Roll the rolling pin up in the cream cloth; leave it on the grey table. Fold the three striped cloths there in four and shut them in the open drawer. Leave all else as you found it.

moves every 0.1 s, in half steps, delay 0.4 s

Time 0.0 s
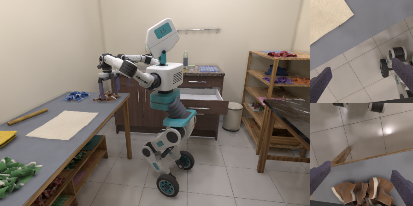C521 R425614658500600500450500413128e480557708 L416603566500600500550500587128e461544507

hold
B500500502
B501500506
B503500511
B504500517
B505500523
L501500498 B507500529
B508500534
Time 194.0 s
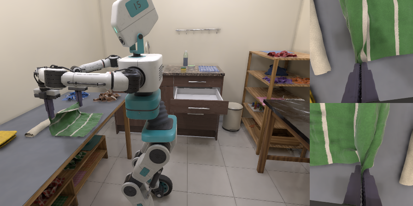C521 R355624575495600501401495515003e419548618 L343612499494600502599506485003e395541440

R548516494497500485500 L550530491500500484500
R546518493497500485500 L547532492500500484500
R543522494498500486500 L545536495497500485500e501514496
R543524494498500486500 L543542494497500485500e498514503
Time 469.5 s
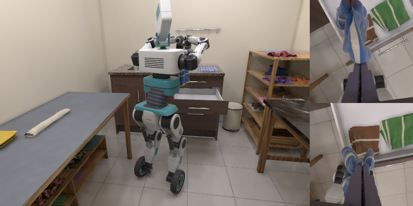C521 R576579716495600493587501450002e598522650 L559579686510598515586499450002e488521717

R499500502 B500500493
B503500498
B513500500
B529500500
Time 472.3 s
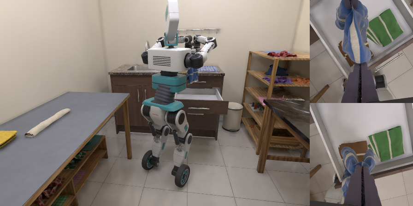C521 R600579732495600493583501443002e617522663 L580579703510599514582499443002e514521739

hold
hold
hold
hold
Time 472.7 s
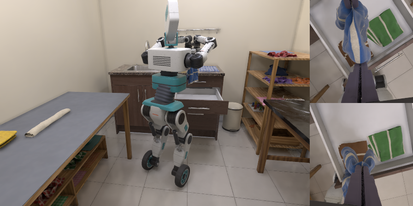C521 R600579732495600493582501443002e617522663 L580579703510599514582499443002e514521739

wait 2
R503516510503514502500 L491516518502514504500
R508532519506528505500 L481532536505526507500
R510540523508532506500 L480538548505530507500
R508538522508530506500 L480538548505530507500
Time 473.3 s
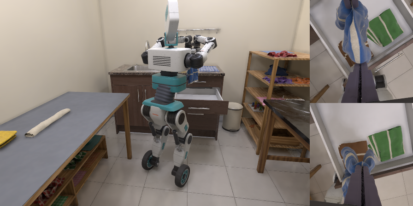C521 R600579732495600493583501443002e617522663 L580579703510599514582499443002e514521739

R507536521508530503500 L481536546505528507500
R505536522508530503500 L483536548508528506500
R505536522508528503500 L483536548508528506500
R504534521508526503500 L484536549508528506500
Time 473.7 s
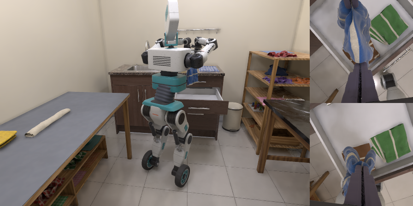C521 R601584734491600497574504433002e620524663 L578584709509598515575503433003e510525743

R504534521509526502500 L486536550508526506500
R504534521509526502500 L489534550506526505500
R504534521509526502500 L490534548508526503500
R503534522509526502500 L490534548508524503500e473510509
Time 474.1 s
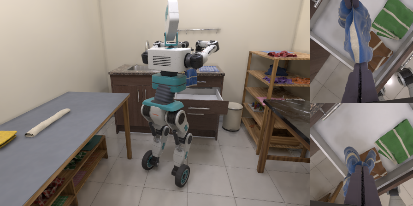C521 R602593739488599505555511417002e623528662 L573593720508598518556510418003e503531747

R501534524509524502500 L492532549508522503500
R501532524509522502500 L493532551509522502500
R500534523509522502500 L493534551509522502500
R500532523508522499500 L494532549509522502500
